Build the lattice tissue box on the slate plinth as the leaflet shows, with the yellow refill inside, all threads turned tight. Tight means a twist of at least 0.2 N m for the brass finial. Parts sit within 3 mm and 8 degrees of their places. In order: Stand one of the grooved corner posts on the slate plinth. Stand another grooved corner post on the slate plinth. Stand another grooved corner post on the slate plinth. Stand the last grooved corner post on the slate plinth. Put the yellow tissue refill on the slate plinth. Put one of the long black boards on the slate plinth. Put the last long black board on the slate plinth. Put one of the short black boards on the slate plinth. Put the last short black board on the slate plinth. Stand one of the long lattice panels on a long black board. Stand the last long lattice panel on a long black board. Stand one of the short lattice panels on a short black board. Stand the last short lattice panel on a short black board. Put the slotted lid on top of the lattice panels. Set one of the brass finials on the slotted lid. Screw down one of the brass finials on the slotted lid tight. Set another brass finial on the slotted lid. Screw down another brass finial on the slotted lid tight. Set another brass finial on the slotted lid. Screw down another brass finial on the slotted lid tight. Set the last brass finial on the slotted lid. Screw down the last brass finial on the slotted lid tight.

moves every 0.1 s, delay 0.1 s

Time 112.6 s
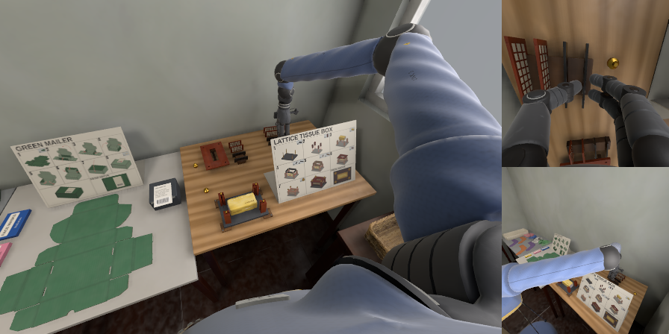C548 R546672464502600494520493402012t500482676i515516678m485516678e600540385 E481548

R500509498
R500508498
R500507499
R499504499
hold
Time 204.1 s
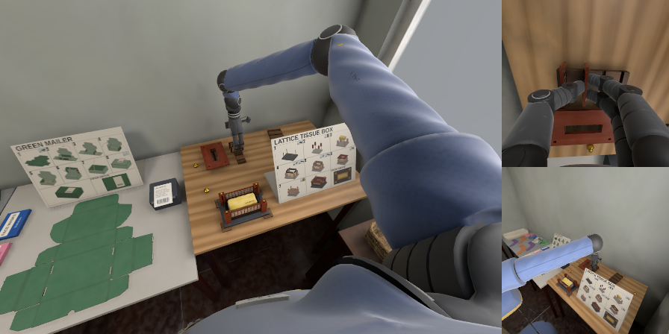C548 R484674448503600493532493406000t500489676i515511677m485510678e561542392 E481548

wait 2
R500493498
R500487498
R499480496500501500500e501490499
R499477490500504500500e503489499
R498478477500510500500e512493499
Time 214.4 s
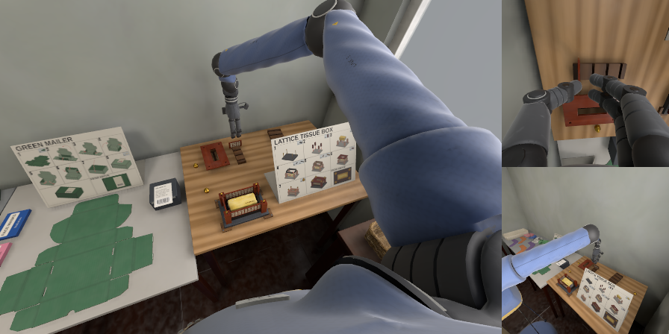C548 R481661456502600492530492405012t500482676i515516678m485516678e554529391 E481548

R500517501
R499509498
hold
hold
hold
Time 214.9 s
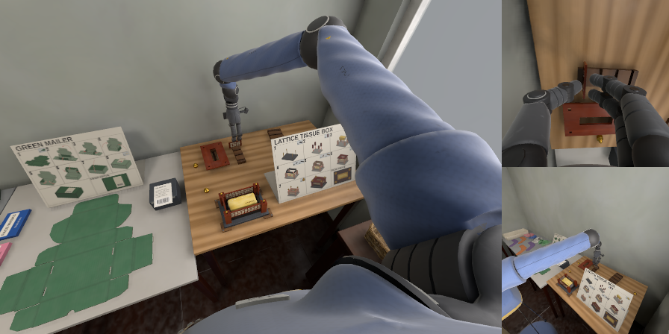C548 R481667458502600494533493406012t500482676i515516678m485516678e552537392 E481548

hold
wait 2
R499504497
R498509496
R498511497
R499511498
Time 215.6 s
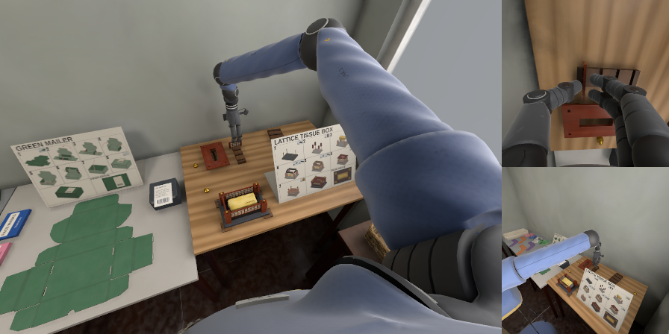C548 R481670457502600494532493406012t500482676i515516678m485516678e552539392 E481548

R500511498
R500508499
R499503499
hold
hold
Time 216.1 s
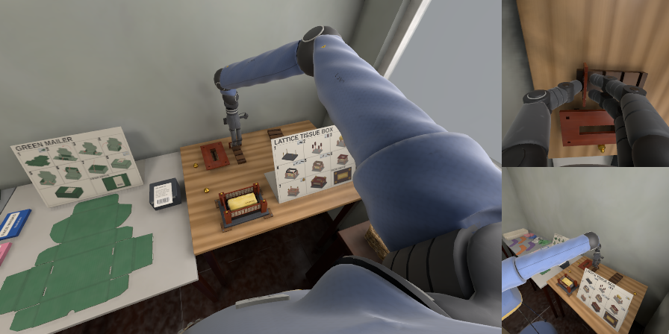C548 R481675457503600494532493406012t500482676i515516678m485516678e551542392 E481548

hold
Rt500504500i500496500m500495500
Rt500505500i500495500
Rt500505500m500495500
Rt500505500i500495500m500494500
Rt500499500i500495500m500494500
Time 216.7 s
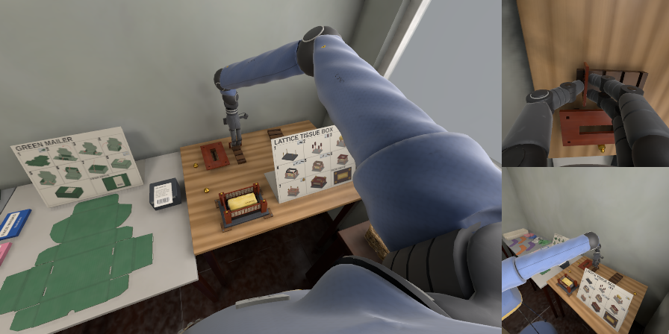C548 R481675457502600494532493406004t500486677i515513678m485512678e551542392 E481548

Rt500504498i500497499m500497498
Rt500512494i500493496m500493495
Rt500520491i500489494m500489494
Rt500519491i500487494m500487494
Rm500486494
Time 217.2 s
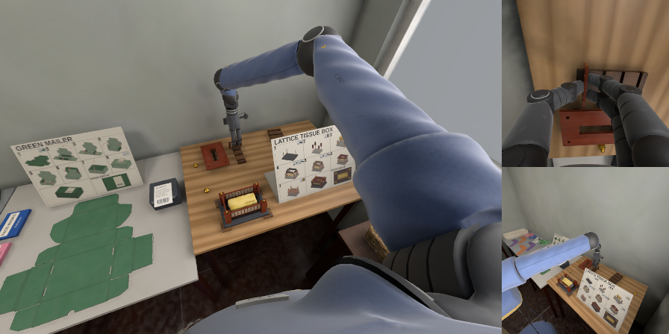C548 R481675457502600494532493406000t500488676i515511678m485510677e551542392 E481548

hold
hold
R500491499
R500483498
R500471496500498500500
R502462492499497500500
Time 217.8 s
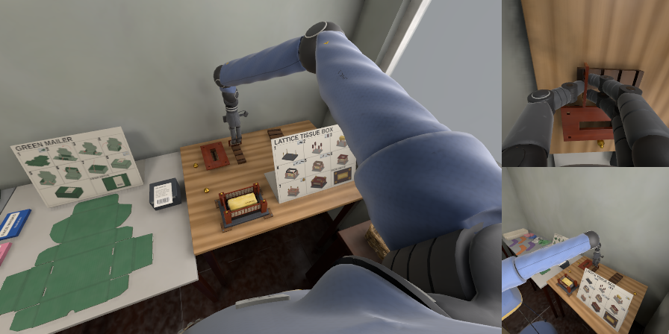C548 R481670457502600494533494406000t500489676i515511678m485510677e552540392 E481548

R505456484499493500500
R508455474500488500500
R512459463500483499500e525465493
R515467454499479499500e527468492
R517474448499476500500e530471491
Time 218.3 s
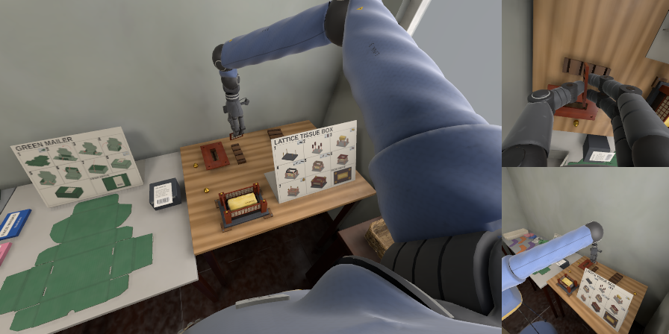C548 R485648444504600495553494415000t500489676i515510678m485510677e564522389 E481548

R518479445499474500500
R518480444498474499500
R518480444498474499500
R518480444498474499500e528478487
R518480445498474500500e525478486
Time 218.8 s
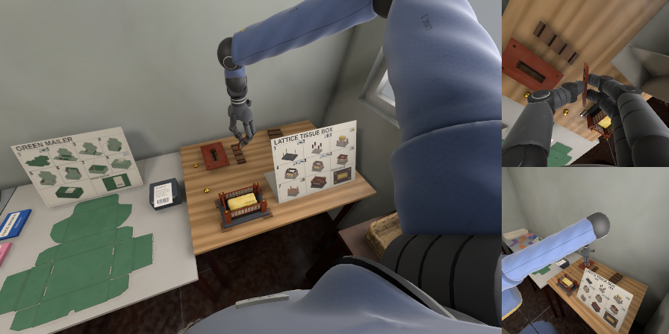C548 R496637414506600498587494450000t500489676i515511678m485510677e582507383 E481548

R517479444498474499500
R518480444499475499500
R518481444499474500500
R519483444498474499500e523487487
R518491445498474499500e518489489
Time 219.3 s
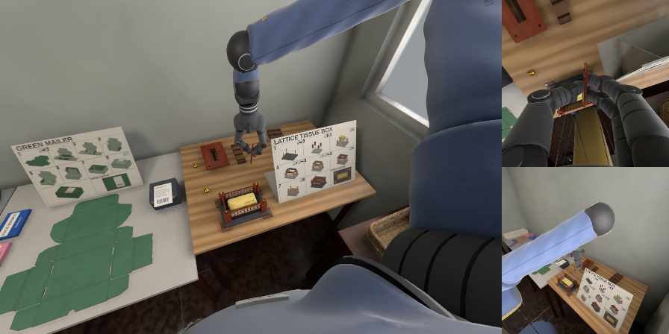C548 R506626385506600501600494498000t500489676i515511678m485510677e597495375 E481548

R516503448499476499500e514497494
R512521460499482499500e506511503
R508537473498488500500e499524511
R504542485498493500500e496528514
R501538494e495529514
